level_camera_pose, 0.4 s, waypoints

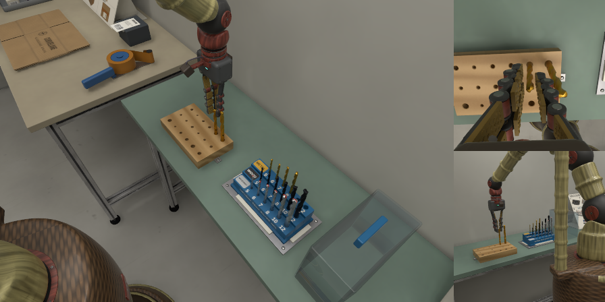R -35 576 638, 0 100 0, 60 0 -80, 15. Camera 1576, -1 77 64, 100 1 0
R491644410500600500560500420015

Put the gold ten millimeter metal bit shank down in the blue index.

R491644410500600499560500420000
